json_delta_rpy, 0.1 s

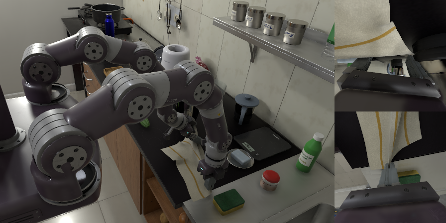R 514 -141 43, 1 0 -100, 100 -2 1, 2. L 636 136 38, 74 1 -68, 16 97 19, 92. Base. Camera 56 -612 789, 40 72 -57, 89 -45 6

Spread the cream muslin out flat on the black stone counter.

{"right": {"position": {"x": 2.3, "y": 5.8, "z": -4.0}, "grip": 0.05}, "left": {"grip": 1.00}}
